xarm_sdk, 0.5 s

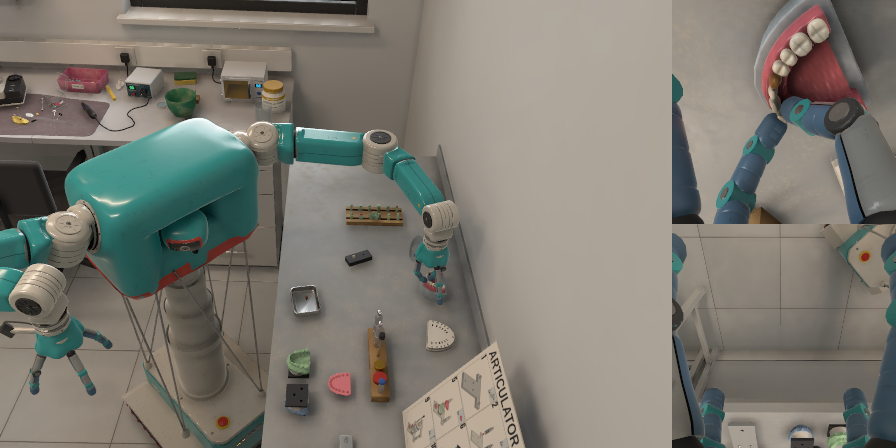R 299 -405 198, 0 0 -100, 0 100 0, 126, tips 0 -73 123, 72 0 123, 0 72 123, -72 0 123. L 558 397 55, 0 0 -100, 52 85 0, 0, tips 0 7 123, 87 0 116, 0 -7 123, -84 0 118. Base. Camera 1079 -529 1142, -51 55 -66, 71 70 4
right.set_servo_cartesian([298.6, -405.3, 197.5, -180.0, 0.0, 180.0])
right.set_gripper_position(850)
right.move_thumb(0.0, -72.6, 123.2)
right.move_index(72.4, 0.0, 123.3)
right.move_middle(0.0, 72.4, 123.3)
right.move_ring(-72.4, 0.0, 123.3)
left.set_servo_cartesian([558.4, 397.5, 55.4, 179.8, 0.0, 148.7])
left.set_gripper_position(2)
left.move_thumb(0.0, 6.9, 122.6)
left.move_index(86.6, 0.0, 116.4)
left.move_middle(0.0, -6.9, 122.6)
left.move_ring(-84.2, 0.0, 117.5)
base.move(0.0, 0.0, 0.0)

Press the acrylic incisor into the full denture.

right.set_servo_cartesian([298.6, -405.2, 197.5, -179.9, 0.0, 180.0])
right.move_ring(-72.3, 0.0, 123.3)
left.set_servo_cartesian([558.1, 397.6, 51.7, 179.9, 0.0, 148.7])
left.set_gripper_position(0)
left.move_thumb(0.0, -0.8, 118.4)
left.move_index(87.0, 0.0, 115.5)
left.move_middle(0.0, 2.8, 117.0)
left.move_ring(-81.2, 0.0, 119.5)
base.move(0.2, 0.0, 0.0)
